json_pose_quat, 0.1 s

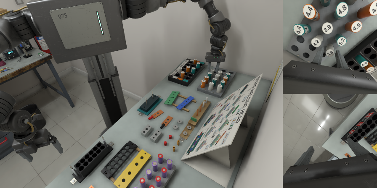R 472 -266 142, 0 0 -100, 0 100 0, 110. L 107 723 69, 0 -1 -100, -43 -90 1, 38. Base. Camera 927 92 713, -76 12 -64, 25 96 -12
{"right": {"position": [0.472, -0.266, 0.142], "rotation": [0.001, 0.000, -1.000, 0.001], "gripper": 0.110}, "left": {"position": [0.107, 0.723, 0.069], "rotation": [0.004, 0.976, -0.220, 0.001], "gripper": 0.038}, "base": [0.000, 0.000, 0.000]}

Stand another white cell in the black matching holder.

{"right": {"rotation": [0.000, 0.000, -1.000, 0.000]}, "left": {"position": [0.106, 0.722, 0.059], "rotation": [0.001, 0.976, -0.219, 0.002]}}
